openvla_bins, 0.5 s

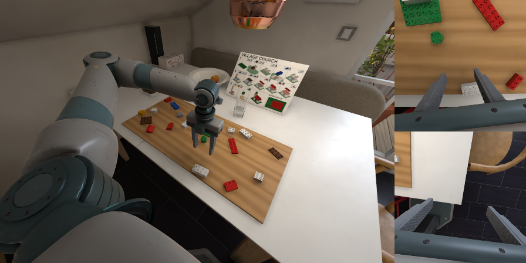R 471 165 171, 0 73 69, 78 43 -45, 128. L 26 70 637, 0 72 69, 86 35 -37, 65. Base. Head 38 43. Camera 570, 0 -73 -69

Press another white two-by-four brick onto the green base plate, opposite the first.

128 128 128 128 128 128 255 122 165 118 128 128 128 129 128 128 128 128 128
